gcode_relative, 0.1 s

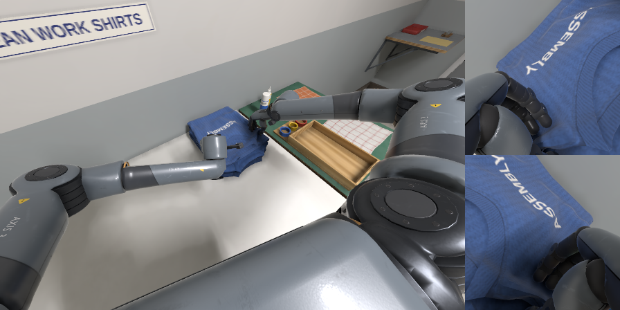R 607 -333 83, -2 -1 -100, 87 50 -3, 30, tips 17 23 124, 25 69 124, 6 71 124, -15 71 121. L 537 -91 80, 5 0 -100, -100 -4 -5, 29, tips 17 -24 123, 25 -68 124, 6 -71 124, -15 -71 121. Base. Head -20 53. Camera 118 -26 625, 57 -21 -80, -34 -94 0

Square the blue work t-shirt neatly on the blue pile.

T1 G91 G1 X1.3 Y0.6 Z0.2 A0.0 B0.0 C0.0 S29.0
T1 M100 (index) -0.2 -1.3 0.4
T1 M100 (middle) 0.0 -1.2 0.2
T1 M100 (ring) -0.3 -1.2 0.0
T2 G91 G1 X0.6 Y0.3 Z-0.4 A0.0 B0.0 C0.0 S28.8
T2 M100 (thumb) 0.1 -2.2 0.0
T2 M100 (index) 0.1 1.6 0.4
T2 M100 (ring) -0.2 3.0 0.0
